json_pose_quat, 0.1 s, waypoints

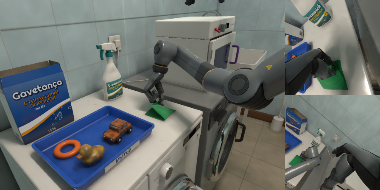R 500 35 417, 0 0 -100, 100 0 0, 96, tips 17 -13 122, 29 106 123, 6 107 125, -18 107 121. L 600 166 30, -46 -2 -89, -76 -51 41, 0, tips 15 -42 124, 24 -57 125, 6 -45 63, -14 -43 56. Camera 212 734 396, 59 -69 -43, -77 -63 -4
{"right": {"position": [0.500, 0.035, 0.417], "rotation": [0.000, 0.707, 0.707, 0.000], "gripper": 0.096, "thumb": [0.017, -0.013, 0.122], "index": [0.029, 0.106, 0.123], "middle": [0.006, 0.107, 0.125], "ring": [-0.018, 0.107, 0.121]}, "left": {"position": [0.600, 0.166, 0.030], "rotation": [0.126, 0.845, -0.479, -0.202], "gripper": 0.000, "thumb": [0.015, -0.042, 0.124], "index": [0.024, -0.057, 0.125], "middle": [0.006, -0.045, 0.063], "ring": [-0.014, -0.043, 0.056]}}

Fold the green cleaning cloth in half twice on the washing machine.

{"right": {"position": [0.500, 0.035, 0.416]}, "left": {"rotation": [0.123, 0.846, -0.479, -0.200], "thumb": [0.018, -0.052, 0.120], "index": [0.024, -0.047, 0.122], "middle": [0.006, -0.044, 0.064], "ring": [-0.013, -0.042, 0.056]}}
